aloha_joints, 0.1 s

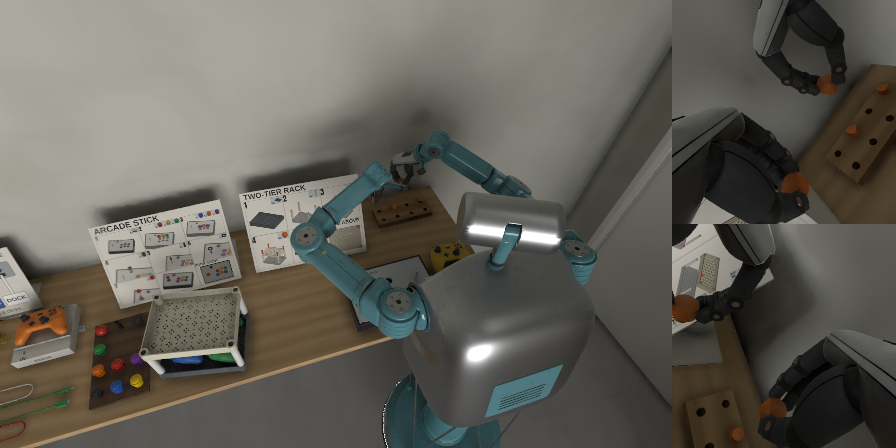R joints 90 10 -56 71 57 -80 16, 638 -7 233, 1 -1 -100, 81 58 0, 17, tips 15 28 124, 21 61 126, 4 60 125. L joints 100 34 -75 102 63 -81 52, 580 108 235, 1 0 -100, -97 25 -1, 17, tips 15 -29 124, 21 -61 126, 4 -60 125. Torso joints 237. Base. Camera -322 483 1207, 64 -16 -75, -28 -96 -3
[1.748, 0.600, -1.311, 1.774, 1.100, -1.407, 0.899, 0.17, 0.015, -0.029, 0.124, 0.021, -0.061, 0.126, 0.004, -0.060, 0.125, 1.576, 0.168, -0.978, 1.245, 0.987, -1.404, 0.280, 0.18, 0.015, 0.028, 0.124, 0.021, 0.061, 0.126, 0.004, 0.060, 0.125, 0.237, 0.000, 0.000, 0.000]

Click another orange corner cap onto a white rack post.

[1.730, 0.753, -1.277, 2.009, 1.138, -1.461, 0.967, 0.02, 0.017, -0.049, 0.118, 0.020, -0.047, 0.121, 0.005, -0.054, 0.123, 1.565, 0.117, -1.004, 1.333, 0.947, -1.453, 0.416, 0.03, 0.017, 0.047, 0.118, 0.020, 0.047, 0.121, 0.004, 0.055, 0.123, 0.238, 0.000, 0.000, 0.000]
